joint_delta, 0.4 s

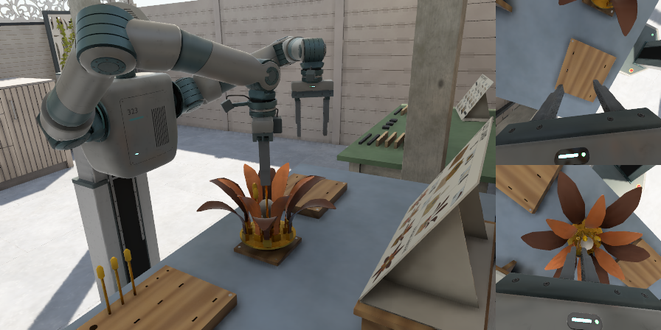R joints 122 16 -116 99 -60 71 41, 570 -29 218, 0 1 -100, -50 87 1, 12. L joints 121 56 -108 112 -72 91 -7, 536 327 246, 0 0 -100, -87 -50 0, 73. Torso joints 666. Base. Camera 1031 -770 578, -53 77 -34, 83 55 -5

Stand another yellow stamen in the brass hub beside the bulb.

R500502497502499497498488 L500500500499500500500500 B500500500
